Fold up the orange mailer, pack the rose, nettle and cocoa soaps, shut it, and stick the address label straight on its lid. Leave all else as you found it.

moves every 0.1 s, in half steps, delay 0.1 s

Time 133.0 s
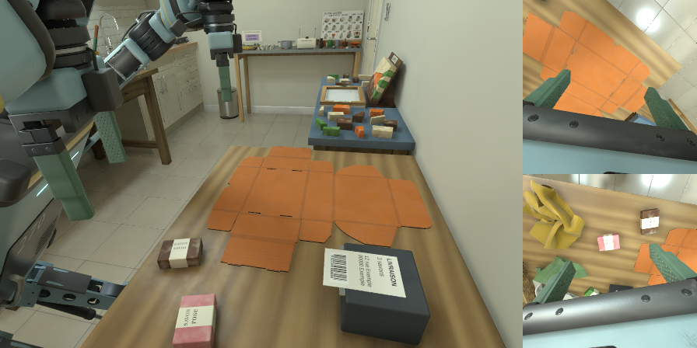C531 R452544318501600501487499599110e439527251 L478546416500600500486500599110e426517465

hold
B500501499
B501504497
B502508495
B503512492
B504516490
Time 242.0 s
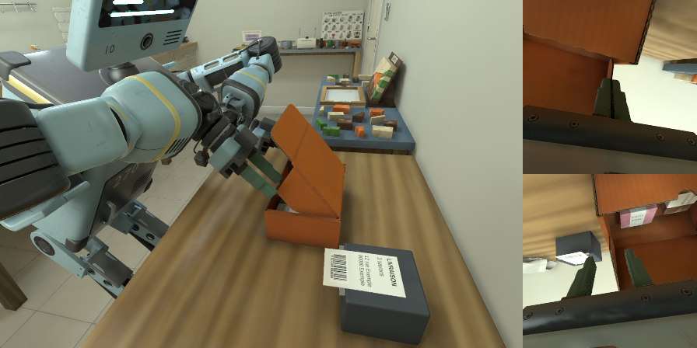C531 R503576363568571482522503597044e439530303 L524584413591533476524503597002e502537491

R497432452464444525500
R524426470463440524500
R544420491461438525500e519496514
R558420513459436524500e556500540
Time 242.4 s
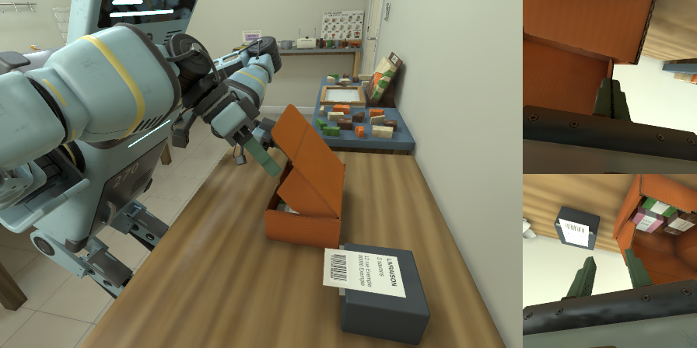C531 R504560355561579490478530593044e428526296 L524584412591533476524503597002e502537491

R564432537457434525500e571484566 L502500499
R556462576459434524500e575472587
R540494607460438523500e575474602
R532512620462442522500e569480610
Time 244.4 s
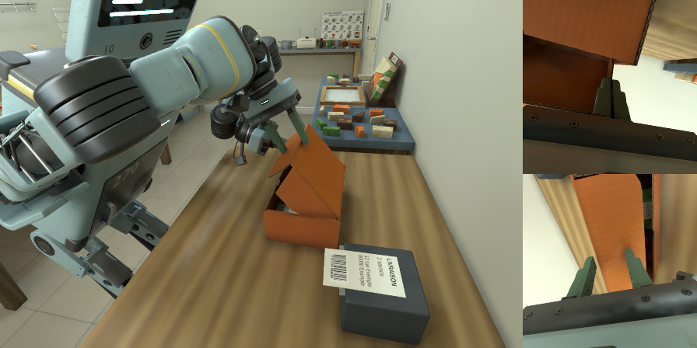C531 R516568387547587487416549525043e455526326 L524584412591532476524503597002e502538491

hold
L500498500500498500518
hold
L500502500
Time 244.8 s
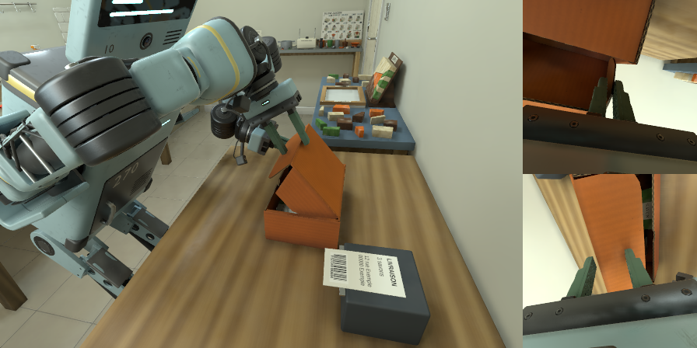C531 R516568387547588487416548525043e455526326 L524584412592532476524503597017e502537491

hold
hold
L489508505503504501500
L472516516507510500500
L484510534525518510500e483476551
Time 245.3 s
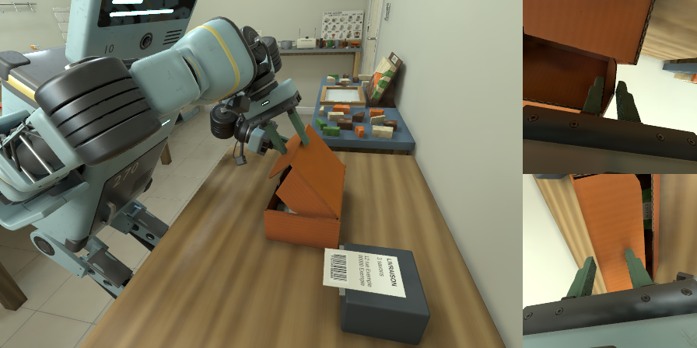C531 R516568387547588488416548525044e455526326 L523585413591533476525503597020e502538491

L515492552548524526500e459442603
L536482556556530535500e445440614
L539482546550532534500e445448588
L543486534544534531500e455460560
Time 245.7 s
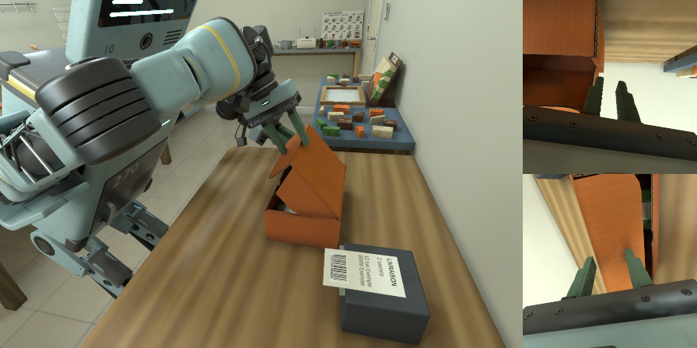C531 R516568387547588487416548525044e455526326 L524584422580554473542481589020e495529508

L553498509530542524500e476490537
L561512484515548519500
L565520475508550516500
L563518472504550514500e522542498
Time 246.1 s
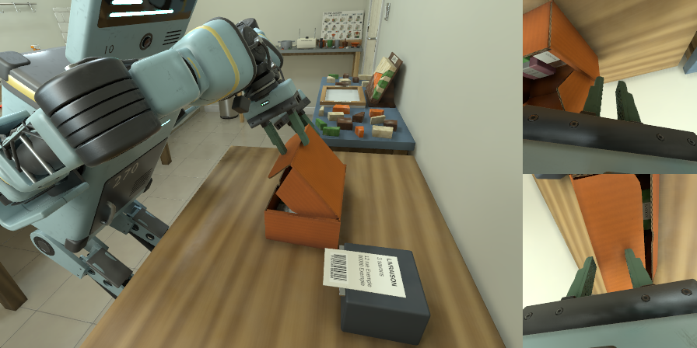C531 R516568387547588488416548525044e455526326 L535584425558574467571474566020e489526517

L560516471504550514500e534560486
L561518473503548512500e536570479
L556518473503546512500e538570463
L553516475502544511500e536568453
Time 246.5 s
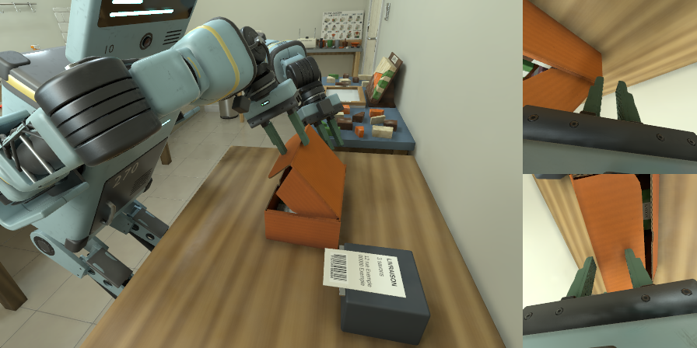C531 R516568387547588488416548525044e455526326 L549587419534581452592482535020e496538514

L550516475502542511500
L550518478502540511500
L538514466501538509500
L521516448501534509500
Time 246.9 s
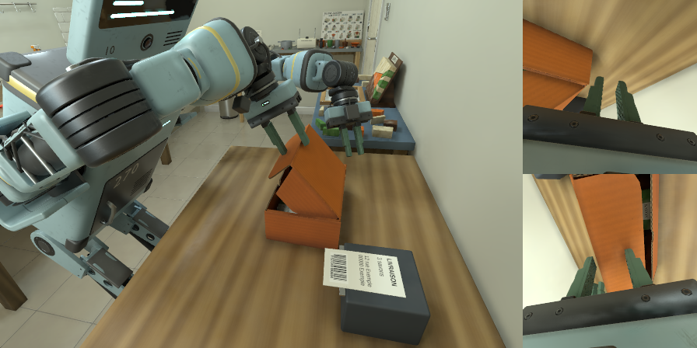C531 R516568387546588488416548525044e455527326 L560591414510583446599491504020e503550501

L510516434503530508500
L496518424502526506500
L475520409500518504500
L459520396501512502500e489506412
